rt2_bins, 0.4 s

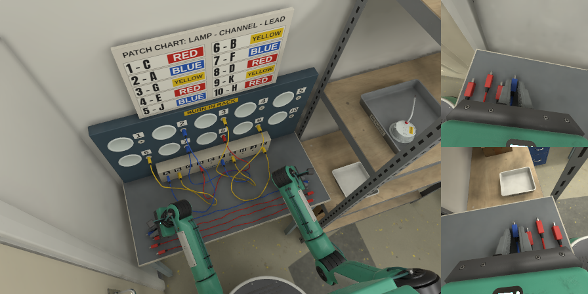R 559 -308 796, 0 -64 -77, -100 -1 0, 19. L 556 379 796, 0 64 -77, 100 1 1, 16. Base. Camera 211 210 2031, 45 -16 -88, -32 -95 1

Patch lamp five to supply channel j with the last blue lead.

0 128 128 129 128 126 130 255 128 128 129 129 126 125 255 128 128 128
